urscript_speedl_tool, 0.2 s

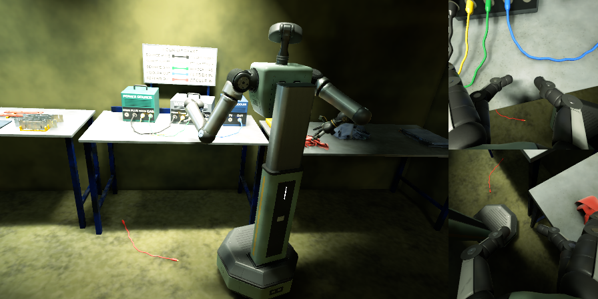R 668 694 1850, -62 75 23, 34 -1 94, 43, tips 0 -31 144, 23 101 131, 0 30 146, -23 100 131. L -131 688 1971, 1 74 67, 98 14 -16, 35, tips 0 27 145, 23 -102 130, 0 -25 147, -23 -101 131. Base. Camera 1669, 3 41 91, 100 -7 0

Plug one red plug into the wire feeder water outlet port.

speedl(in_tool([0.001, -0.002, 0.000, 0.00, 0.00, 0.00]), a=5) # right
rq_move(168) # right
set_thumb([0.000, 0.000, 0.000]) # right
set_index([0.000, 0.000, 0.000]) # right
set_middle([0.000, 0.000, 0.000]) # right
set_ring([0.000, 0.000, 0.000]) # right
speedl(in_tool([-0.148, 0.063, -0.180, -0.18, 0.13, -0.07]), a=5) # left
rq_move(184) # left
set_thumb([0.000, 0.000, 0.000]) # left
set_index([0.000, 0.000, 0.000]) # left
set_middle([0.000, 0.000, 0.000]) # left
set_ring([0.000, 0.000, 0.000]) # left
set_base([0.000, 0.000, 0.00])
